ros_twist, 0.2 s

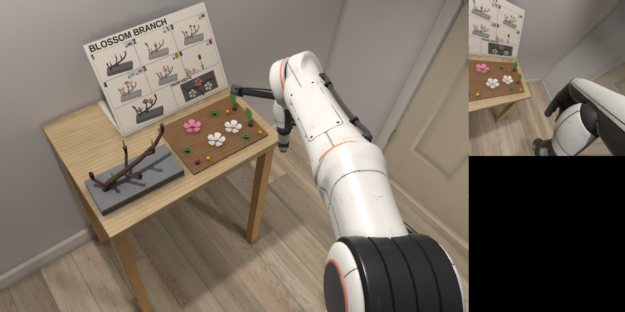R 376 -433 274, -9 3 -100, 35 -93 -6, 33, tips 21 28 176, 21 104 178, 9 62 105, -14 57 94, -31 56 85. Base. Camera 124 175 997, 34 -52 -79, -81 -59 4

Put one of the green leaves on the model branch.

twist: {linear: {x: 0.149, y: 0.014, z: -0.032}, angular: {x: -0.06, y: 0.08, z: -0.89}}
gripper: {position: 0.035}
thumb: {thumb_x: 0.000, thumb_y: 0.000, thumb_z: 0.000}
index: {index_x: 0.000, index_y: 0.000, index_z: 0.000}
middle: {middle_x: 0.000, middle_y: 0.000, middle_z: 0.000}
ring: {ring_x: 0.000, ring_y: 0.000, ring_z: 0.000}
little: {little_x: 0.000, little_y: 0.000, little_z: 0.000}
cmd_vel: {linear: {x: 0.000, y: 0.000}, angular: {z: 0.00}}
